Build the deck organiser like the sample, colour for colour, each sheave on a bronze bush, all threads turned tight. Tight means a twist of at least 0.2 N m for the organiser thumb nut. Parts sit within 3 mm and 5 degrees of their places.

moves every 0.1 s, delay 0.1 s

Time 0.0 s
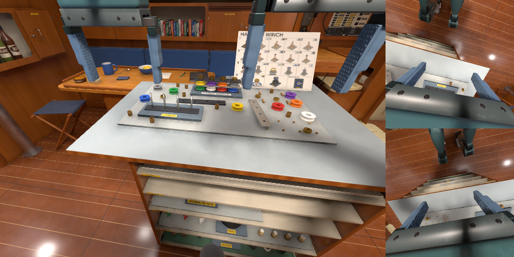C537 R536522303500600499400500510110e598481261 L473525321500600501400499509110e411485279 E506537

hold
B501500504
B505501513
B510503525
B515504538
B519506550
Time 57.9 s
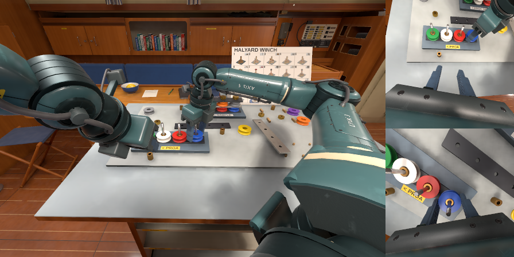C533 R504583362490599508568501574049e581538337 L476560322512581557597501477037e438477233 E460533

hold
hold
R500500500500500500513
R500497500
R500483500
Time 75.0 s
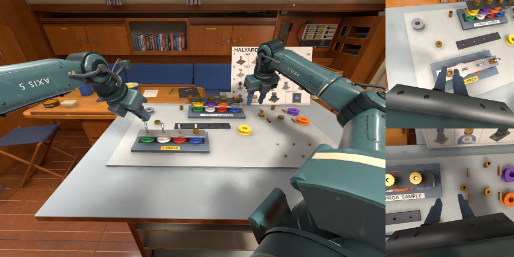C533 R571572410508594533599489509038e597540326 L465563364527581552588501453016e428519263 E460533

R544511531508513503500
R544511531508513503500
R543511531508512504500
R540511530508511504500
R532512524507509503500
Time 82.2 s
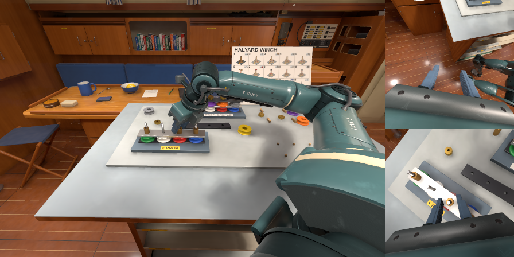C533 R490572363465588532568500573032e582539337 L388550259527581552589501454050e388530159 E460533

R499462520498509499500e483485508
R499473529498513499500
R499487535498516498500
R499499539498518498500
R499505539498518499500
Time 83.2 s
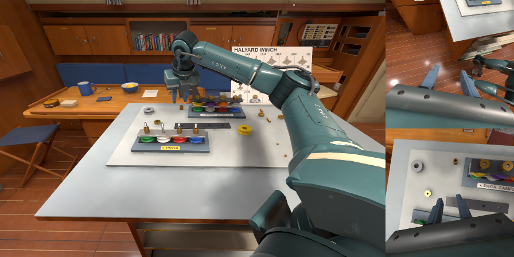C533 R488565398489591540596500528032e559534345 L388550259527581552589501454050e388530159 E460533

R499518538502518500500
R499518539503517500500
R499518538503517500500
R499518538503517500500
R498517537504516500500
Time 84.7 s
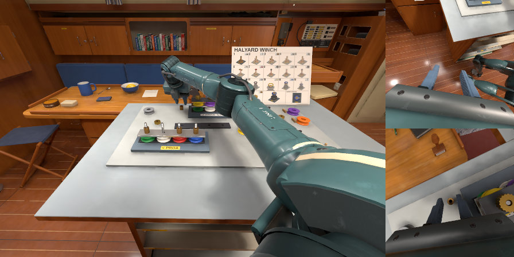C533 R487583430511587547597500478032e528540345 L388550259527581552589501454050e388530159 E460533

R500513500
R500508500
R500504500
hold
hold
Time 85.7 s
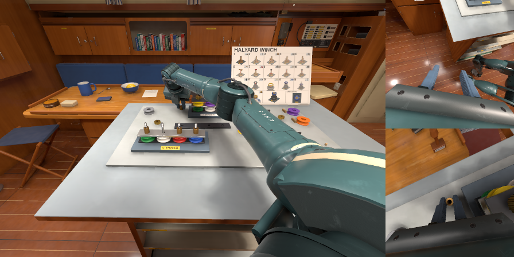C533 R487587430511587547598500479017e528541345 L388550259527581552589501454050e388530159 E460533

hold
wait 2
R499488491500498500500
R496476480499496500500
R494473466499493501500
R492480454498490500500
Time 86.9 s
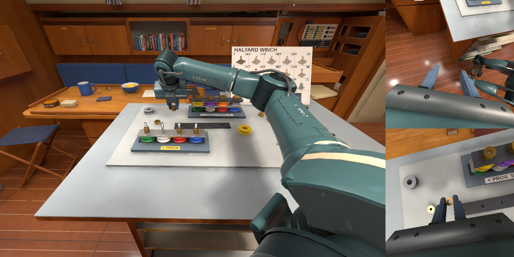C533 R482572396498588547600500504017e552536346 L388550259527581552589501454050e388530159 E460533

R490484448499488500500e510496498
R490485448500489500500
R491485450500489500500
R492490459500490500500
R494497471500493500500
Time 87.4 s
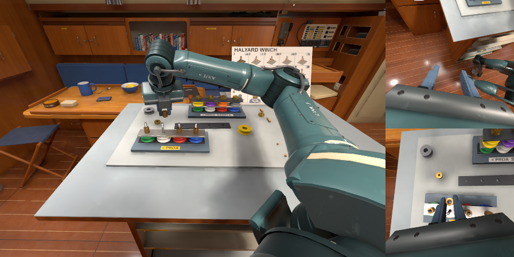C533 R477564369488588546597500525017e557533345 L388550259527581552589501454050e388530160 E460533

R496501484
hold
hold
hold
hold
R499502500
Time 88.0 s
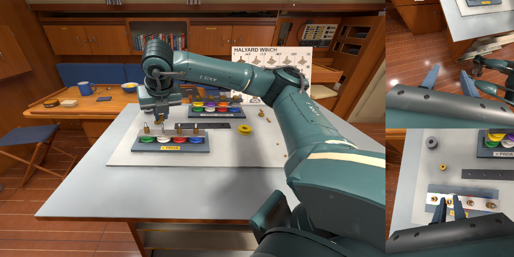C533 R476564364486588545596500529017e557533345 L388550259527581552589501454050e388530159 E460533

R499505500
R499507500500499500500
R500509500
R500513500
R500518500
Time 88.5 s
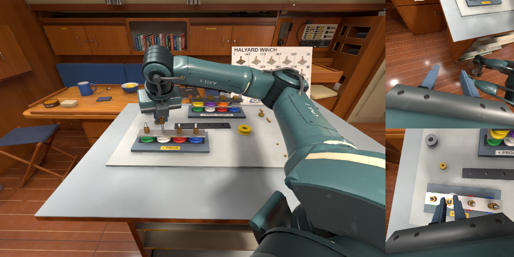C533 R476568363486588545595500530017e557535345 L388550259527581552589501454050e388530160 E460533

R500520501
R500518500
R499512500
R499506501
R499502501
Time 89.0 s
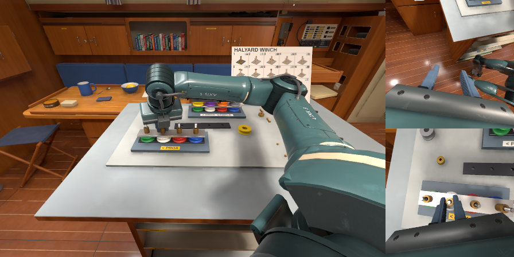C533 R476576363486588545595500530017e558538345 L388550259527581552589501454050e388530159 E460533

hold
hold
R499500501500500501515
R499496501
R500482500500500500500
R503467500500501500534e498485499
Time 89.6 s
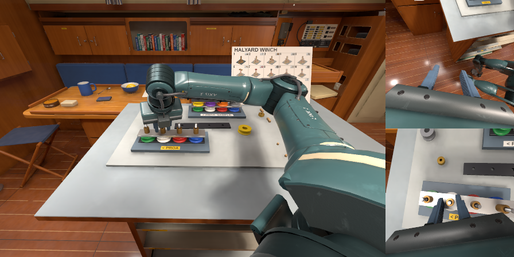C533 R476573363485588545595500530032e558537345 L388550259527581552589501454050e388530159 E460533

R514461505499504500500e506483497
R527465510498507499500
R541477515497511499500
R549490518497514499500
R553498520497515499500
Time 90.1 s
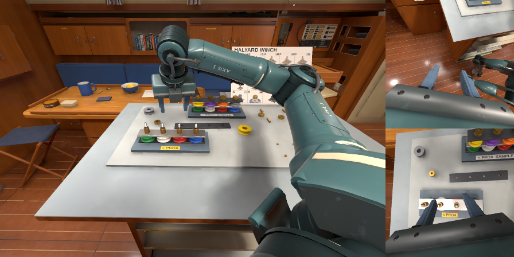C533 R492558370493590544599500515062e567532342 L388550259527581552589501454050e388530159 E460533

R553501521497516499500
R552504520497515499500
R553506520498515499500
R553507520499515499500
R553507520499516498500
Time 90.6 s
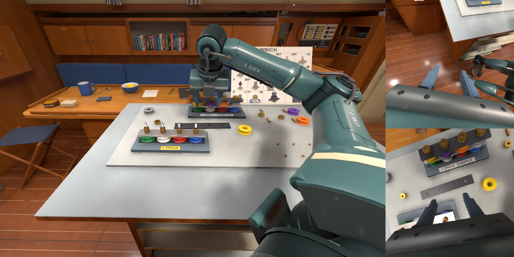C533 R520560381506592540599499486062e583536335 L388550259527581552589501454050e388530159 E460533

R552508520500516498500
R551508520500515498500
R552508520500515498500
R552507520501515498500
R552507519501515498500
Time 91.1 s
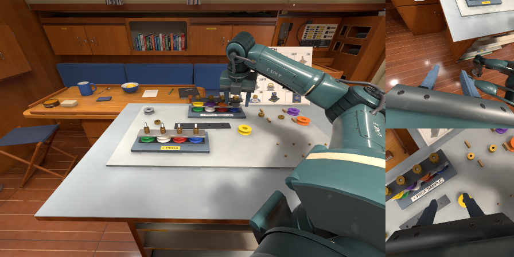C533 R546564391519591536592496461062e592539330 L388550259527581552589501454050e388530159 E460533

R552507519502515498500
R551508520502515498500
R552508520503515497500
R552507520503515497500
R552507520503515497500
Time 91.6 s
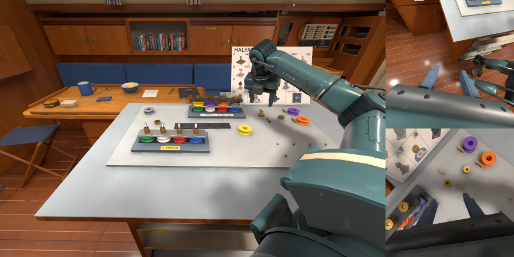C533 R577569403534589531575494435062e597541325 L388550259527581552589501454050e388530159 E460533

R552507520504514497500
R551507519504514497500
R551507519505514497500
R551508521505514496500
R551510521505514496500e487496511 Le501500500
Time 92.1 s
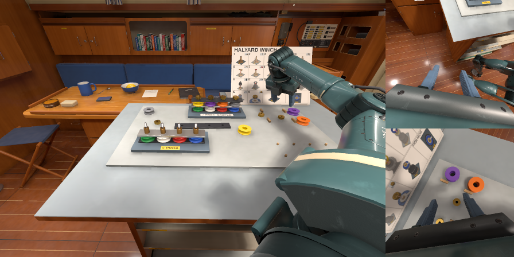C533 R602572413545585527557496418062e596541326 L388550259527581552589501454050e388530159 E460533

R546512519505512497500
R533515514505509497500
R520520509503505498500
R508513505502502499500
hold
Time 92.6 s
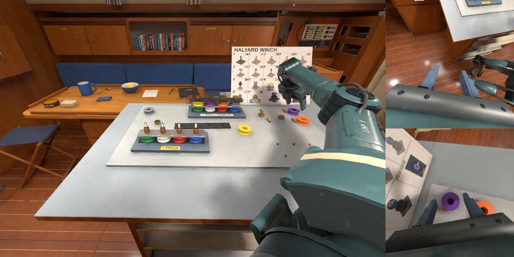C533 R621581420553581524542500409062e589541332 L388550259527581552589501454050e388530159 E460533

hold
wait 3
R499501500
hold
hold
hold
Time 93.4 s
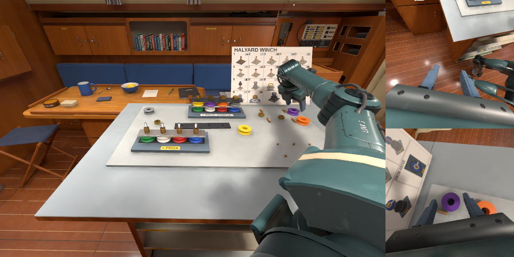C533 R621581421554581525542500409062e589541332 L388550259527581552589501454050e388530159 E460533

R500506501
R500512501
R500515501
R500513500
R500509500
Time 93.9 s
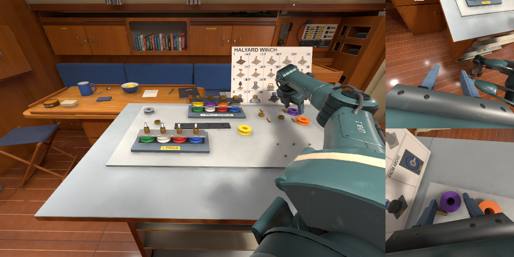C533 R621586421554581525542500409062e589542332 L388550259527581552589501454050e388530159 E460533

R500504500
hold
hold
R500500500500500500460
R500501500500500500460
R500501500500500500460
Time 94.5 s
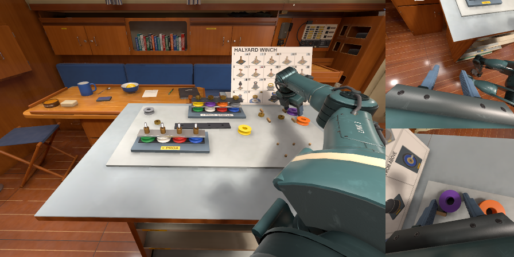C533 R621588421554581525542500409062e589542332 L388550259527581552589501454050e388530159 E460533

R500500500500500500460
R500500500500500500490
R500500500500500500490
R500500500500500500490
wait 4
R500483500
R497467498499499501500
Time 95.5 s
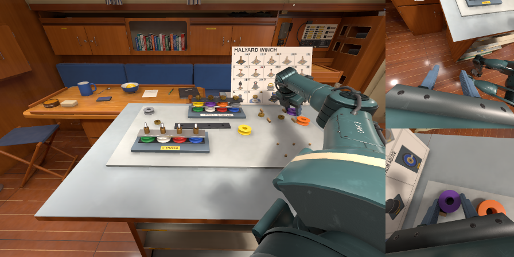C533 R621587421554581525542500409047e589542332 L388550259527581552589501454050e388530159 E460533

R482464492497494502500
R467471487495488503500
R457479484493484504500
R454487483493483505500
R453492482493483504500
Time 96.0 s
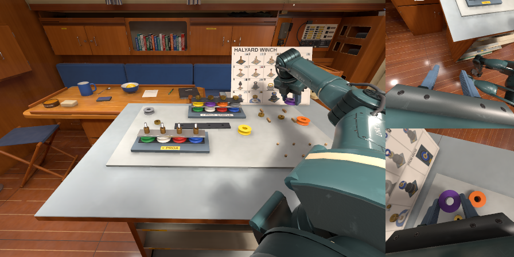C533 R606571415544585527558496419047e595540327 L388550259527581552589501454050e388530159 E460533

R453495482493483504500
R451497482494482505500
R451498481495481505500
R452498481495481505500
R452498482496482504500
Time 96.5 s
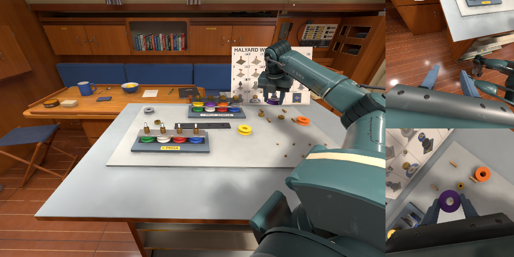C533 R581569405528591531582494443047e598540324 L388550259527581552589501454050e388530159 E460533

R452499482497482504500
R452499482497481504500
R452499482498481504500
R452498482499481504500
R452498482500481504500
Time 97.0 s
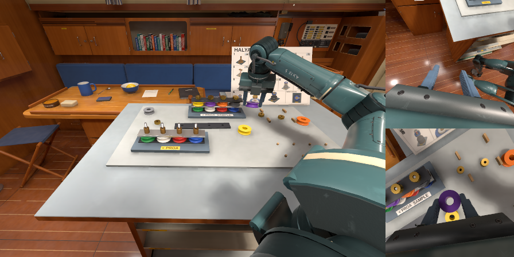C533 R558568396513594533596497471047e598540324 L388550259527581552589501454050e388530159 E460533

R452498482500481503500
R453498482501481503500
R453497482502481503500
R453497482502481503500e490496508
R453497482503482503500e489494508
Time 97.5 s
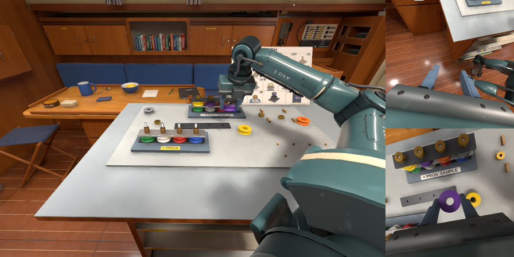C533 R530566385493593536599503510047e594539328 L388550259527581552589501454050e388530159 E460533

R453497483504482503500e489495508
R454497482504482503500
R453496482505482503500
R453497482505482503500
R453497482506482503500
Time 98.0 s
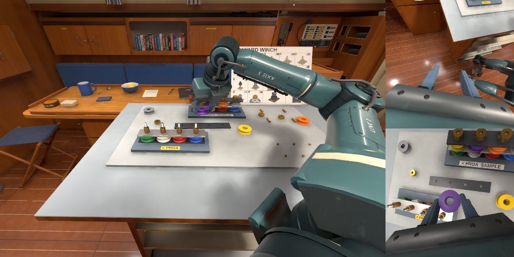C533 R507565376478590537592506540047e588537333 L388550259527581552589501454050e388530159 E460533

R453496482507483503500
R454496482508483502500
R457497484508484502500
R464501486506487502500e484496508
R475505490505491502500
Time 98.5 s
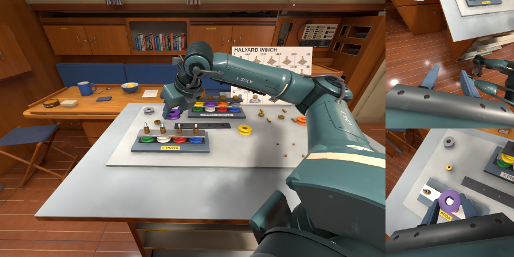C533 R480563365460583539572502569047e574535340 L388550259527581552589501454050e388530159 E460533

R487504495503495501500
R496502498
hold
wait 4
R501499501
hold
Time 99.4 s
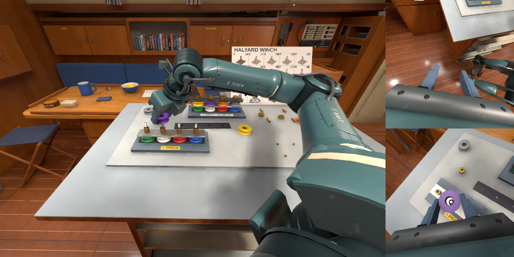C533 R476565363457581539568500574047e573535341 L388550259527581552589501454050e388530159 E460533

hold
hold
R500505499
R500510499
R500515500
